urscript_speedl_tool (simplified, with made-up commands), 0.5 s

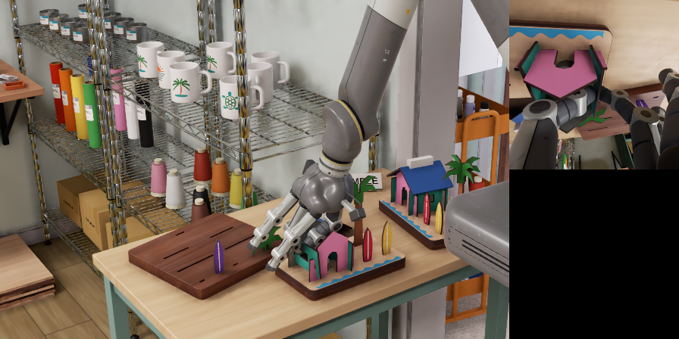R 69 750 1445, -28 94 17, -82 -15 -56, 0, tips 0 -9 174, 30 95 176, 0 11 177, -30 99 175. Camera 837, -1 38 93, 100 4 0

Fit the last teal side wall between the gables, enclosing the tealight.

speedl(in_tool([0.002, -0.001, 0.009, 0.00, 0.00, 0.00]), a=5)
rq_move(255)
set_thumb([0.000, 0.000, 0.000])
set_index([0.000, 0.000, 0.000])
set_middle([0.000, 0.000, 0.000])
set_ring([0.000, 0.000, 0.000])
